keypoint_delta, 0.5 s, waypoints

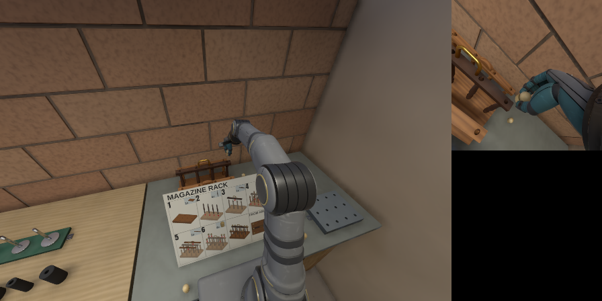R 14 461 582, 0 100 0, -30 0 95, 14, tips 13 25 104, 20 52 105, 6 53 105. Base. Camera 719, 0 61 79, 100 0 0

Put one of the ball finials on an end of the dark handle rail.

R491525502496499514505499488t500507498i500497499m500497499
